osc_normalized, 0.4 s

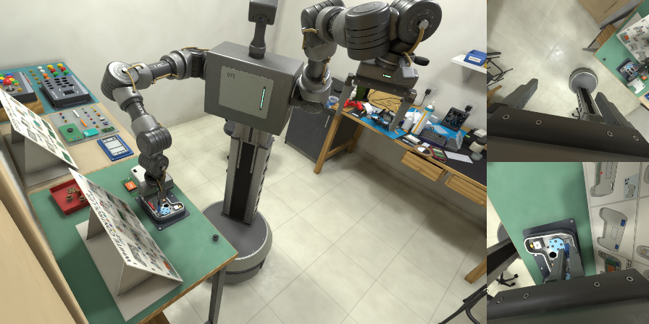R 545 -138 88, 0 0 -100, 89 -45 0, 8. L 481 413 616, 0 0 -100, 0 -100 0, 110. Camera 1126 328 914, -74 -21 -63, -37 92 12

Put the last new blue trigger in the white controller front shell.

[0.000, 0.000, 0.000, 0.000, 0.000, 0.000, 0.88, 0.000, 0.000, 0.000, 0.000, 0.000, 0.000, -1.00]
